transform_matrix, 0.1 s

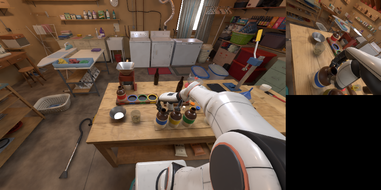R 466 -24 191, 1 0 -100, 77 63 1, 29, tips 22 43 176, 34 92 178, 9 94 178, -14 60 80, -31 59 72. Base. Camera 25 152 747, 75 -4 -66, -5 -100 0
matrix: -0.634 0.773 0.008 0.466 0.773 0.634 0.000 -0.024 -0.005 0.006 -1.000 0.191; gripper: 0.029; thumb: 0.022 0.043 0.176; index: 0.034 0.092 0.178; middle: 0.009 0.094 0.178; ring: -0.014 0.060 0.080; little: -0.031 0.059 0.072
base: 0.000 0.000 0.000

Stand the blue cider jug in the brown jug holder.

matrix: -0.627 0.779 0.008 0.477 0.779 0.627 -0.001 -0.015 -0.006 0.006 -1.000 0.215; gripper: 0.014; thumb: 0.025 0.078 0.163; index: 0.031 0.075 0.172; middle: 0.008 0.075 0.170; ring: -0.014 0.060 0.079; little: -0.030 0.059 0.072
